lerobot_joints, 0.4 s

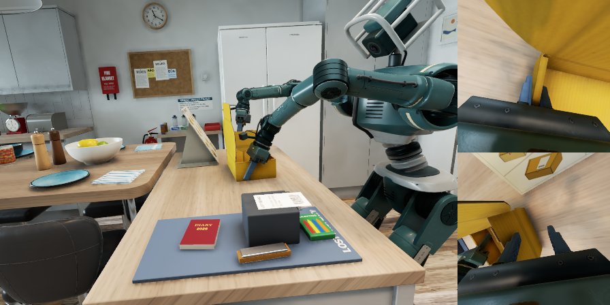R joints 104 58 -105 84 110 -69 31, 549 -310 114, 21 32 -92, -12 -93 -35, 55. L joints 104 0 -124 81 79 -57 93, 556 -21 18, 47 4 -88, 8 -100 0, 9. Torso joints 382. Base. Camera 663 895 328, -5 -97 -23, -100 7 -6
{"right_j1.pos": 104.0, "right_j2.pos": 58.1, "right_j3.pos": -105.3, "right_j4.pos": 83.6, "right_j5.pos": 110.5, "right_j6.pos": -69.0, "right_j7.pos": 30.9, "right_grip.pos": 50, "left_j1.pos": 104.3, "left_j2.pos": 0.5, "left_j3.pos": -123.8, "left_j4.pos": 81.4, "left_j5.pos": 79.0, "left_j6.pos": -57.2, "left_j7.pos": 92.9, "left_grip.pos": 8, "t1.pos": 382.0, "forward.pos": 0.0, "left.pos": 0.0, "turn_left.pos": 0.0}

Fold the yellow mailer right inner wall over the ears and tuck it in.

{"right_j1.pos": 108.2, "right_j2.pos": 53.1, "right_j3.pos": -110.1, "right_j4.pos": 95.8, "right_j5.pos": 86.0, "right_j6.pos": -60.7, "right_j7.pos": 43.4, "right_grip.pos": 50, "left_j1.pos": 103.8, "left_j2.pos": -0.4, "left_j3.pos": -125.1, "left_j4.pos": 81.7, "left_j5.pos": 76.2, "left_j6.pos": -56.6, "left_j7.pos": 95.7, "left_grip.pos": 0, "t1.pos": 381.7, "forward.pos": 0.0, "left.pos": 0.1, "turn_left.pos": 0.0}
